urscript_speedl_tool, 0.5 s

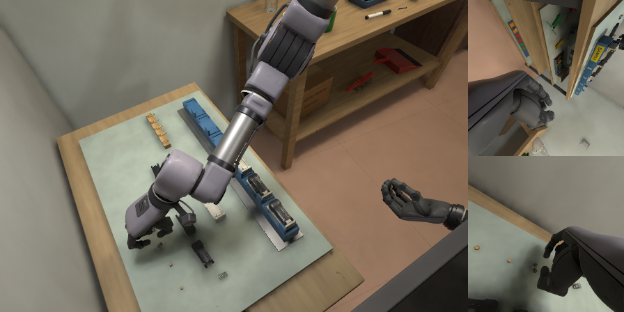R -223 660 280, 0 100 0, -93 0 -36, 7, tips 16 30 108, 22 62 109, 5 44 74, -11 40 66, -27 38 60. L 370 666 412, -60 -40 69, 51 -86 -6, 10, tips 15 -34 124, 22 -59 125, 5 -59 125, -12 -60 122, -31 -61 110. Base. Camera 707, -4 78 62, 100 5 0

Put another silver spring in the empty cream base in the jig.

speedl(in_tool([0.006, 0.000, 0.011, 0.00, 0.00, 0.00]), a=5) # right
rq_move(235) # right
set_thumb([0.000, 0.000, 0.000]) # right
set_index([0.000, 0.000, 0.000]) # right
set_middle([0.000, 0.000, 0.000]) # right
set_ring([0.000, 0.000, 0.000]) # right
set_little([0.000, 0.000, 0.000]) # right
speedl(in_tool([0.000, 0.000, 0.000, 0.00, 0.00, 0.00]), a=5) # left
rq_move(230) # left
set_thumb([0.000, 0.000, 0.000]) # left
set_index([0.000, 0.000, 0.000]) # left
set_middle([0.000, 0.000, 0.000]) # left
set_ring([0.000, 0.000, 0.000]) # left
set_little([0.000, 0.000, 0.000]) # left
set_base([0.000, 0.000, 0.000])
